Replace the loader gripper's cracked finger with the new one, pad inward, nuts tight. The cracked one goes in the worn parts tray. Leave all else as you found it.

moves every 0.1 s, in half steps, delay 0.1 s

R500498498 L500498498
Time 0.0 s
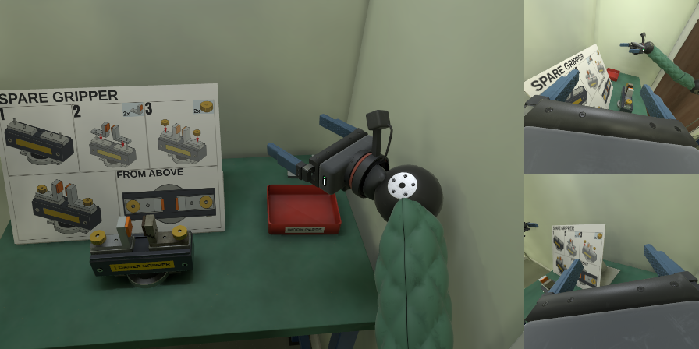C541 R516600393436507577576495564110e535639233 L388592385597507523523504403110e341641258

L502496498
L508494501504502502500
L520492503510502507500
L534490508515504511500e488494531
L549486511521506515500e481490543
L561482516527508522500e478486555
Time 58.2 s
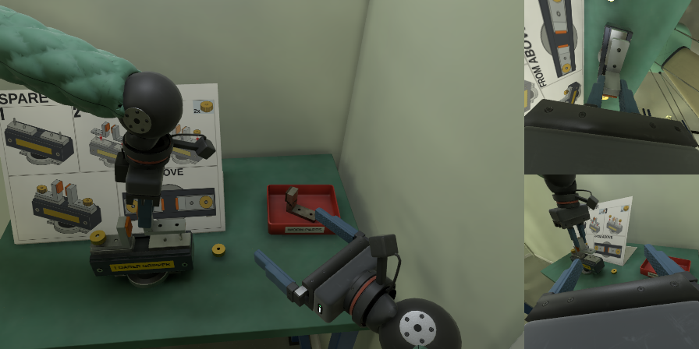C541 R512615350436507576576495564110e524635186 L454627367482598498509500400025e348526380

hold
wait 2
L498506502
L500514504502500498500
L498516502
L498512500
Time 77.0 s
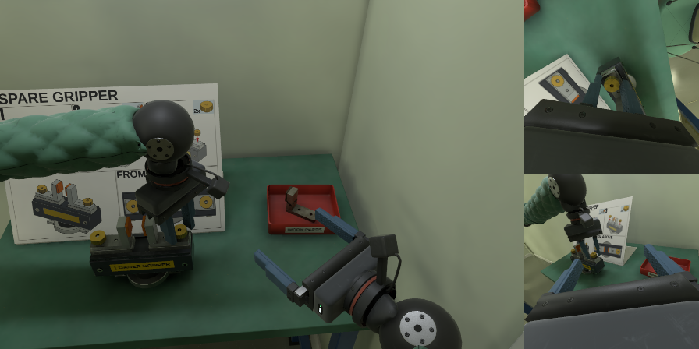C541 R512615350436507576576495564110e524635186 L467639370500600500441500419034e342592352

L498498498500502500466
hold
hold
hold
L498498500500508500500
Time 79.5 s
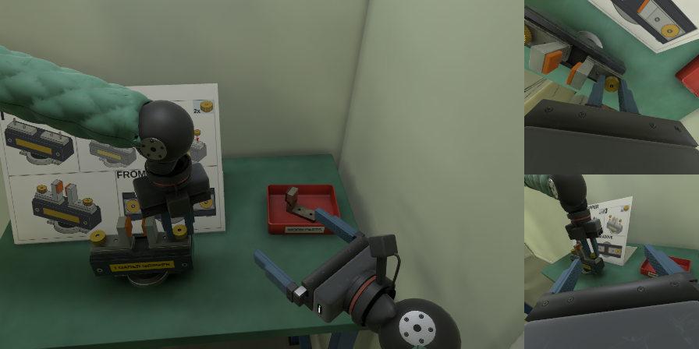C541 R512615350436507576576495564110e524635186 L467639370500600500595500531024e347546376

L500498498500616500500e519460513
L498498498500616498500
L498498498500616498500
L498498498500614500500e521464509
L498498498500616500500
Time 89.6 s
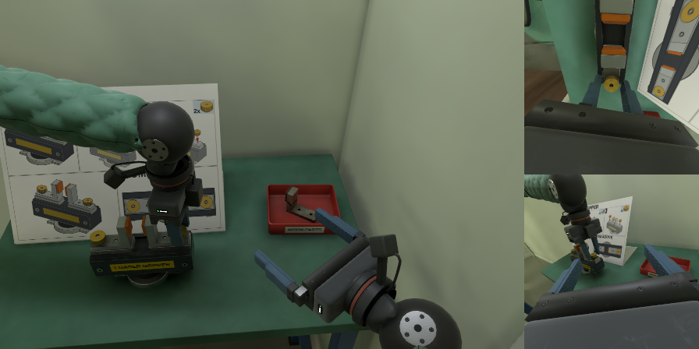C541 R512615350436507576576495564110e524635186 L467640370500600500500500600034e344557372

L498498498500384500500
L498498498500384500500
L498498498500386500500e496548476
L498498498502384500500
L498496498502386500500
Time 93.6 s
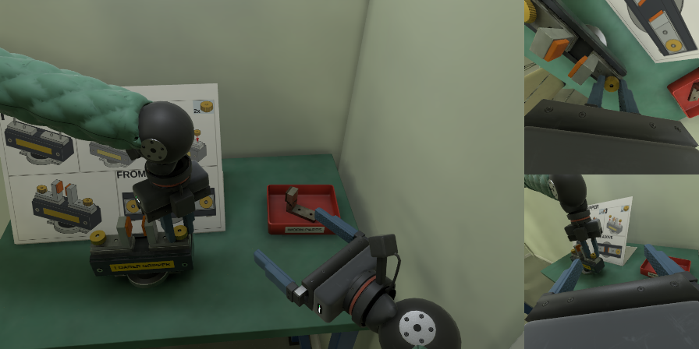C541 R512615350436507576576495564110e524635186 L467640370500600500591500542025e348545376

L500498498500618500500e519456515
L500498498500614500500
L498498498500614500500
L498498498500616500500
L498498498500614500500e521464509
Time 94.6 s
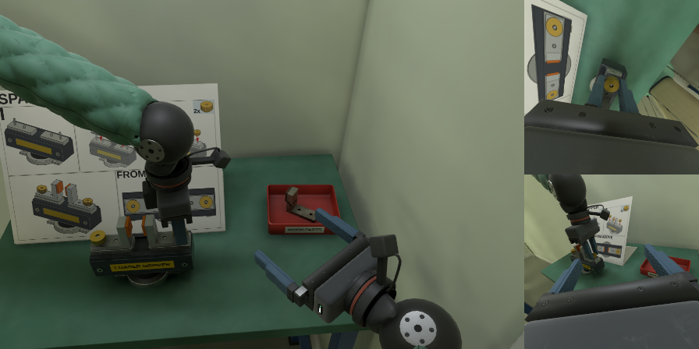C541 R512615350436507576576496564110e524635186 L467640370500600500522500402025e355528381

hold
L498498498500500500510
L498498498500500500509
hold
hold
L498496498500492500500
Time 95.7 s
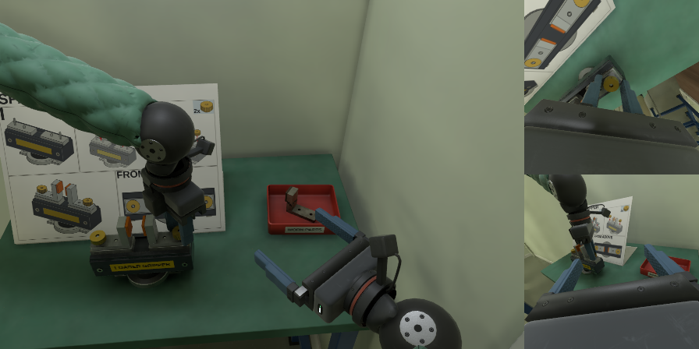C541 R512615350436507576576495564110e524635186 L467640370500600500582500443034e352534380

L498498498500386500500
L498498498502384500500e487542489
L498498498502384500500
L498498498500386500500
L498498498500384500500e487544485
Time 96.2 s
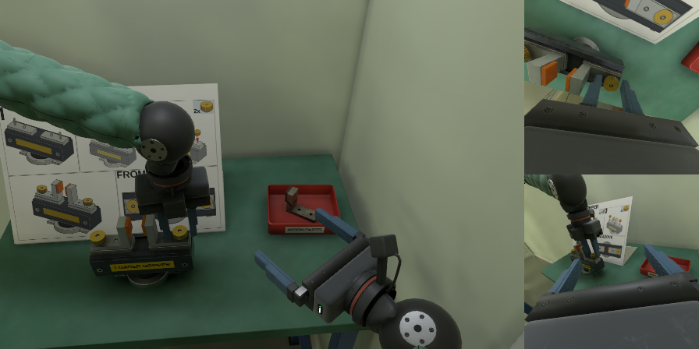C541 R512615350436507576576495564110e524636186 L467640370500600500595500532034e348543377

L498498498500384500500
L498498498502384500500
L496498498502384500500e491544483
L496498498500386500500
L498498498500384500500
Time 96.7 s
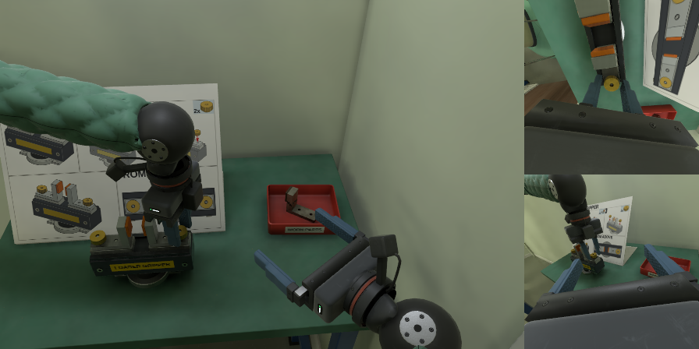C541 R512615350436507576576495564110e524635186 L467640370500600500509500600034e344556372

L498498498500384500500e493548480
L498496498502384500500
L498498498502384500500
L498498498500384500500e496550476
L498498500500388498500
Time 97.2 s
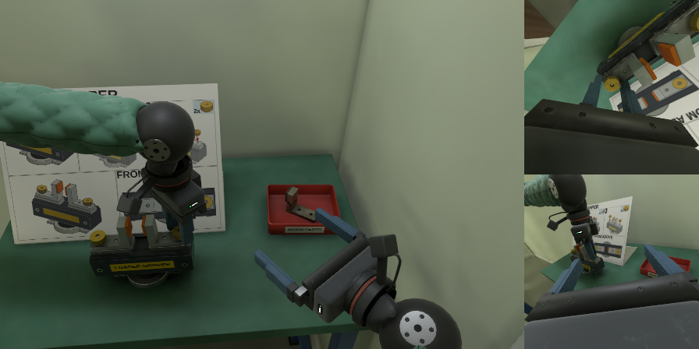C541 R512615350436507576576495564110e524635186 L467640369500600500424500565034e342567367

L498498500502386500500
L498498496500386500500e502550472
L498498496500386500500
L498498498502392500500
L498498498502428500500
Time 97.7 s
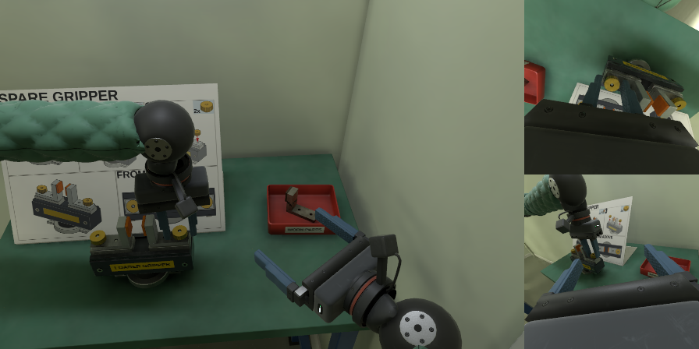C541 R512615350436507576576495564110e524635186 L467640370500600500405500469034e341580360

hold
hold
hold
L498498498500500500466
hold
hold
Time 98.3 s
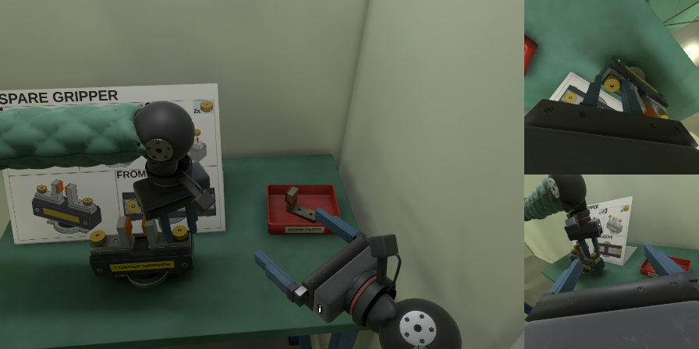C541 R512615350436507576576495564110e524636186 L467640370500600500414500450030e342585357

hold
hold
hold
L498498500500526498500e501482512
L498498500500570498500
L498498500500604500500
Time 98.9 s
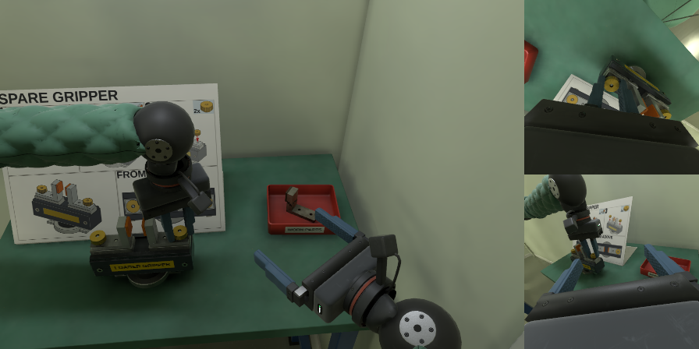C541 R512615350436507576576495564110e524636186 L467640369500600500408500461024e342584358

L498498500500616500500e504444534
L500498500500618500500
L500498500500616500500
L500498500500618500500e508448529
L500498500500618500500
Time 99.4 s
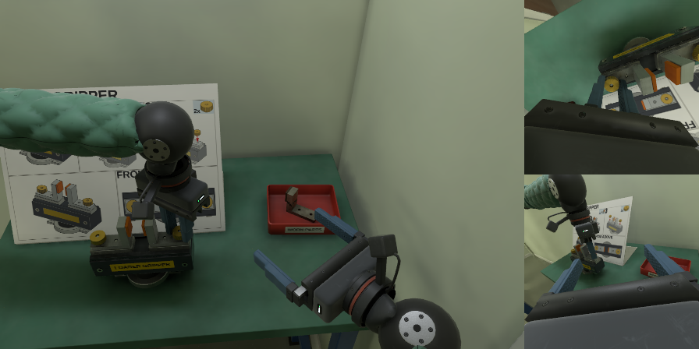C541 R512615350436507576576495564110e524636186 L467640369500600500426500567024e342568367

L500498500500616498500
L500498500500614498500e511452523
L500498498500616500500
L500498498500616500500
L500498498500616500500e515452521
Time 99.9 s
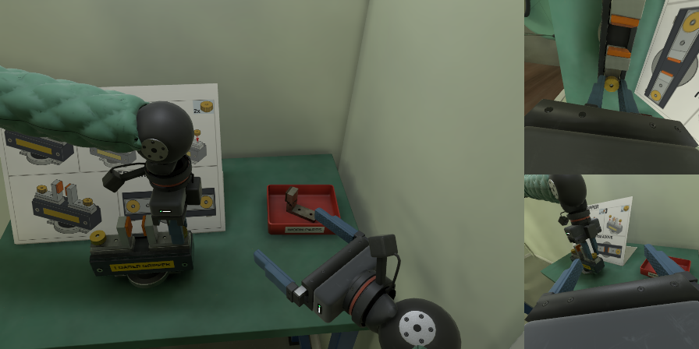C541 R512615350436507576576495564110e524635186 L466640370500600500510500599024e344557372

L500498498500616498500
L500498498500616498500
L500498498500616500500
L500498498500614500500e519458515
L500498498500616500500
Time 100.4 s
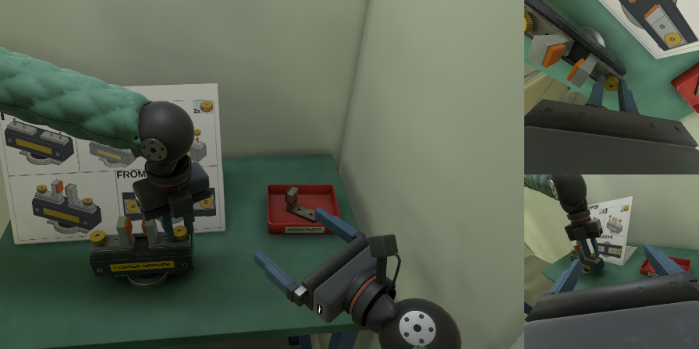C541 R512615350436507576576495564110e524635186 L467640370500600500591500542024e347546376

L500498498500618500500
L498498498500620498500e519456513
L498498498500618498500
L498496498500616500500
L498496498500618500500
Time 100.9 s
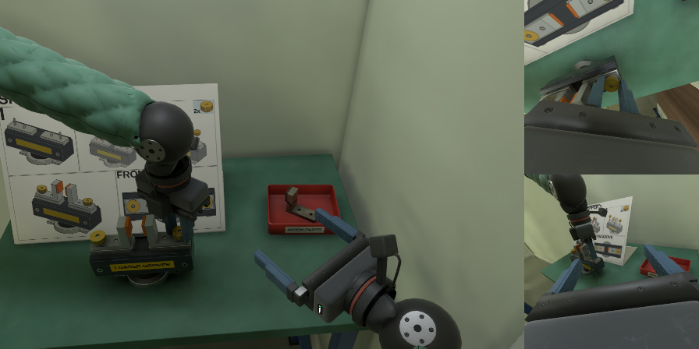C541 R512615350436507576576495564110e524636186 L467640370500600500575500434026e353533380

L498496498500616500500
L498496498500592500500e518470507
L496496498500546500500
hold
hold
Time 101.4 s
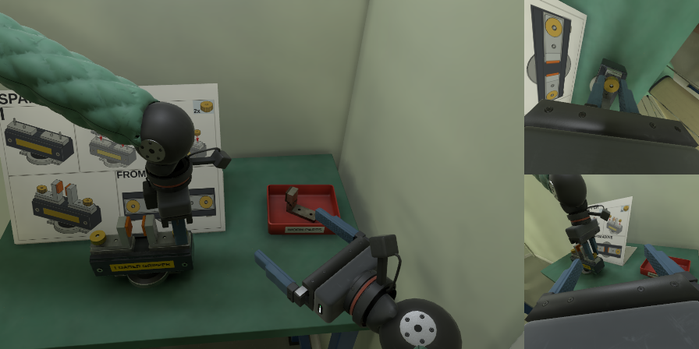C541 R512615350436507576576495564110e524636186 L467640370500600500523500403025e355527381

L498496498500512500500
L498496498500520500500
L498496498500516500500
hold
hold
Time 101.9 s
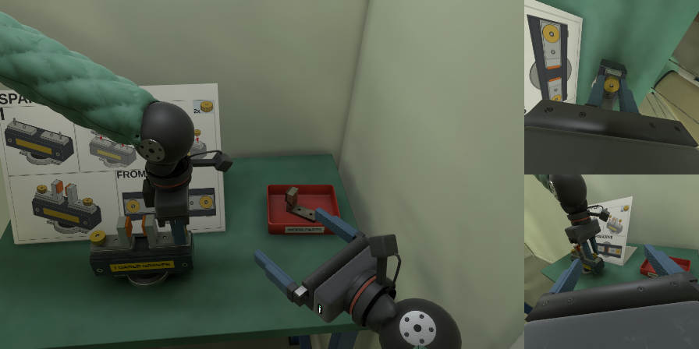C541 R512615350436507576576495564110e524636186 L467640370500600500514500401025e356526381

L498496498500502500511
hold
hold
hold
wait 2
L498484498
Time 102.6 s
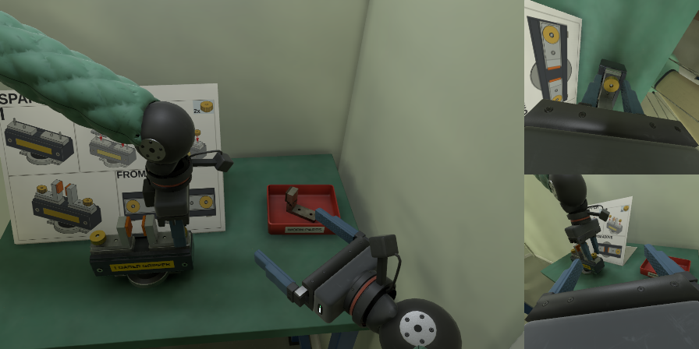C541 R512615350436507576576495564110e524636186 L467640370500600500513500401036e356526382

L498466498
L498442500502498500500
L494428498502492498515
L482412497511472493500
L464406494519452487528
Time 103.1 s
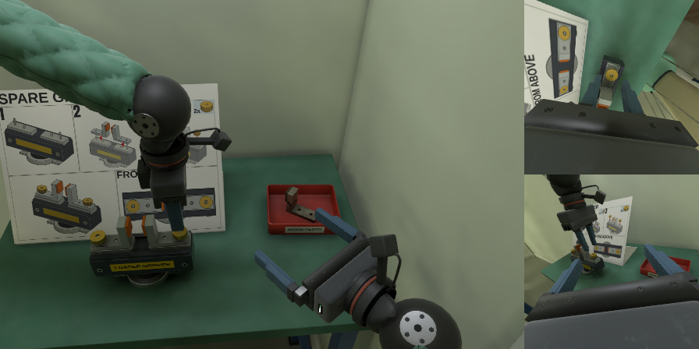C541 R512615350436507576576495564110e524636186 L466628370501600501517501402042e353520382

L439406490521436479500
L419418485522432475509
L413432482520436475500
L421448483516444475505
L435458486511454479500e410506462
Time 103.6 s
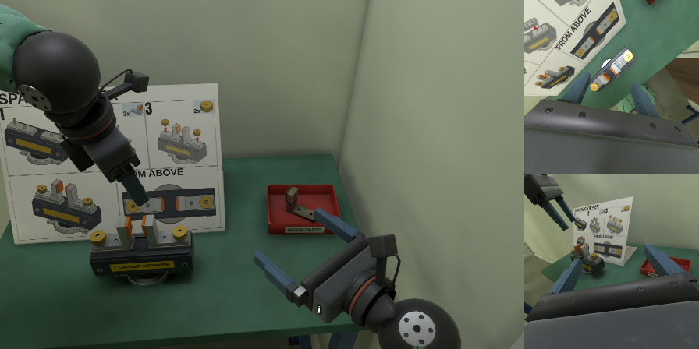C541 R511615350436507576576495564110e524636186 L449606367513596524568509427078e328513375

L449468489509466483500
L464476492507476486500
L476486494505484492500
L490490495502492496500
L496496498500498498503
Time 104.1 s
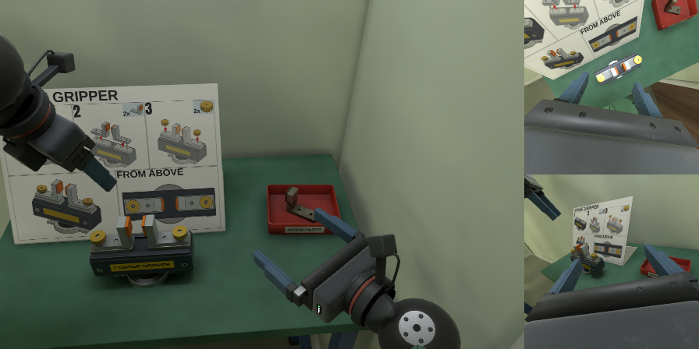C541 R511615350436507576576495564110e523635186 L438600365518592534585503447078e310515367

L500498496500500500500
hold
hold
L500498498
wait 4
L502498496
hold
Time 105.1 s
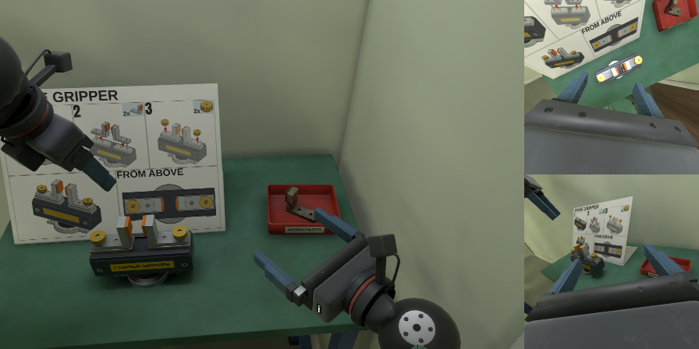C541 R511615350436507576576495564110e523635186 L438600365518592534585503447081e310515367

L502498498
hold
hold
hold
hold
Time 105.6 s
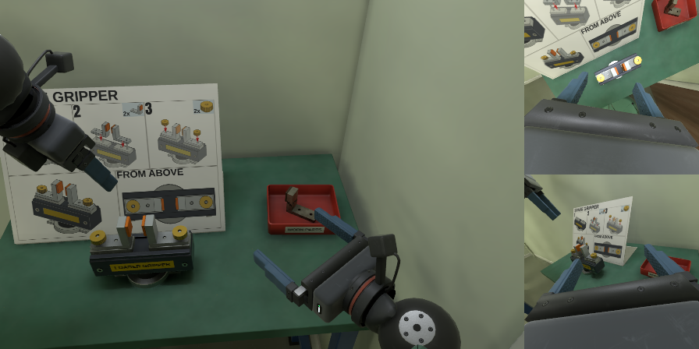C541 R511615350436507576576495564110e523635186 L439600365518592534585503447081e310515367

hold
hold
hold
hold
hold
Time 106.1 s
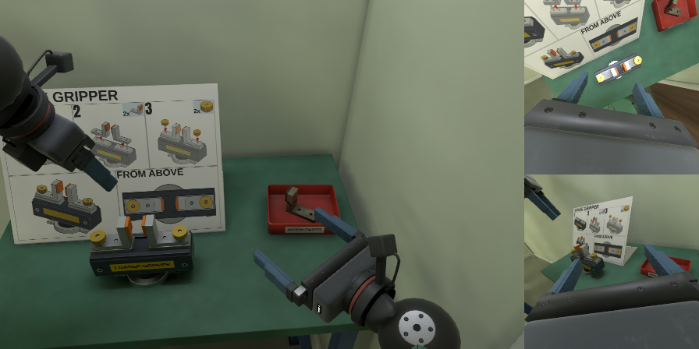C541 R511615350436507576576495564110e523635186 L439600365518592534585503447081e310515367

done
